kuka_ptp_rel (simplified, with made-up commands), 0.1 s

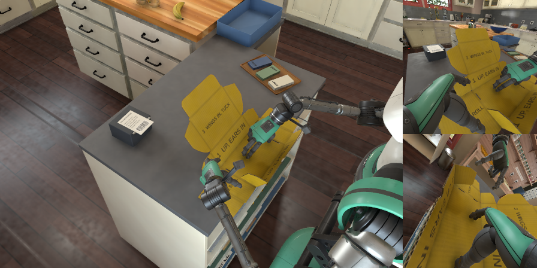R joints 31 32 -37 112 53 -71 -32, 455 -51 875, 18 -3 -98, 28 96 3, 96, tips 15 -12 122, 23 102 125, 6 106 125, -10 40 66, -21 39 59. L joints 18 53 -16 113 84 -57 21, 460 156 949, -18 -62 -76, -96 28 -1, 96, tips 15 12 123, 24 -104 125, 7 -106 125, -10 -40 66, -22 -39 60. Torso joints 277. Base. Camera 157 704 1871, 39 -52 -76, -80 -59 0

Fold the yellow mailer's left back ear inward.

R: GRIP(86.7)
L: PTP_REL {A1 3.01, A2 -1.02, A3 -1.65, A4 -3.50, A5 -1.38, A6 -1.20, A7 -2.07}
